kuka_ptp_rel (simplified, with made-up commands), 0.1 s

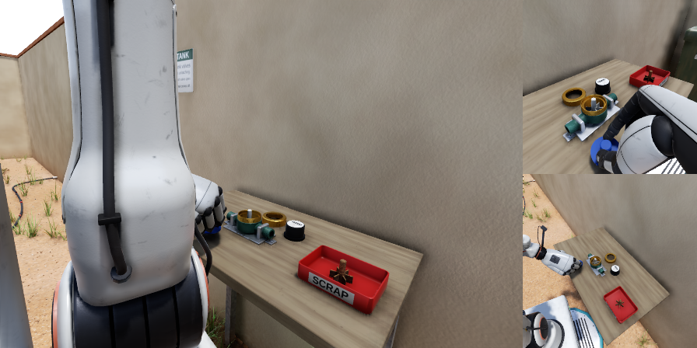R joints -82 -8 139 -75 85 152, 311 302 827, 46 31 -84, 56 -83 0, 6, tips 21 45 176, 23 83 178, 9 62 99, -14 57 88, -30 57 79. Torso joints 328. Camera 6 -232 1099, 65 73 -22, 76 -65 6

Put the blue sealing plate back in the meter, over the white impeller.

PTP_REL {A1 0.72, A2 -1.61, A3 -1.47, A4 -0.37, A5 2.34, A6 -3.61}
GRIP(0.0)
SET_middle({middle_x 0.0, middle_y 0.6, middle_z -1.4})
SET_ring({ring_x 0.1, ring_y 0.2, ring_z -2.1})
SET_little({little_x -0.8, little_y 0.8, little_z -1.0})
